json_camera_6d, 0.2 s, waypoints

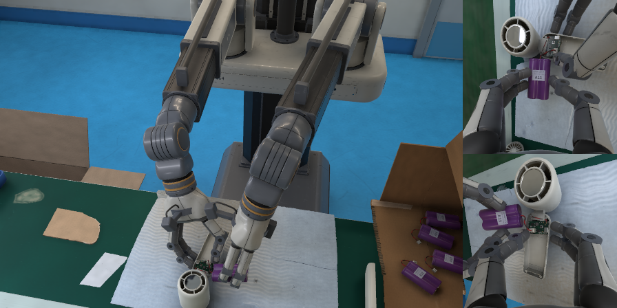R -56 204 818, 24 92 30, -92 13 36, 31, tips 0 -24 145, 12 24 146, -12 24 146. L 0 212 775, -28 81 52, 16 -50 85, 28, tips 0 22 145, 12 -21 146, -12 -25 146. Camera 1503, -1 -73 -68
{"right": {"position": [-0.056, 0.204, 0.818], "rotation": [-0.292, 0.361, -0.886, -0.925, 0.130, 0.357], "gripper": 0.031, "thumb": [0.000, -0.024, 0.145], "index": [0.012, 0.024, 0.146], "middle": [-0.012, 0.024, 0.146]}, "left": {"position": [0.000, 0.212, 0.775], "rotation": [-0.947, -0.322, -0.010, 0.160, -0.496, 0.854], "gripper": 0.028, "thumb": [0.000, 0.022, 0.145], "index": [0.012, -0.021, 0.146], "middle": [-0.012, -0.025, 0.146]}}

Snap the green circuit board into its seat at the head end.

{"right": {"position": [-0.056, 0.204, 0.818], "rotation": [-0.291, 0.361, -0.886, -0.925, 0.129, 0.357], "gripper": 0.016, "thumb": [0.000, -0.022, 0.144], "index": [0.012, 0.022, 0.146], "middle": [-0.012, 0.023, 0.145]}, "left": {"position": [0.000, 0.213, 0.776], "rotation": [-0.946, -0.323, -0.010, 0.160, -0.495, 0.854], "gripper": 0.013, "thumb": [0.000, 0.010, 0.141], "index": [0.012, -0.016, 0.145], "middle": [-0.012, -0.011, 0.141]}}
